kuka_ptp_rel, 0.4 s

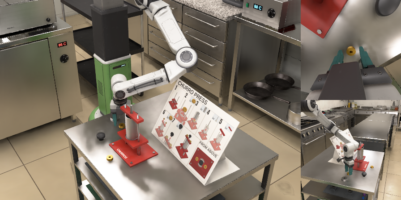R joints -7 58 123 107 -48 -73 -80, 464 -254 848, 0 0 -100, -59 -81 0, 52. Torso joints 606. Base. Camera 1837 -976 1949, -71 46 -53, 55 83 -1

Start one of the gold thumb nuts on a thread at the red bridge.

PTP_REL {A1 0.00, A2 -0.62, A3 0.41, A4 -1.12, A5 0.46, A6 0.70, A7 0.44}
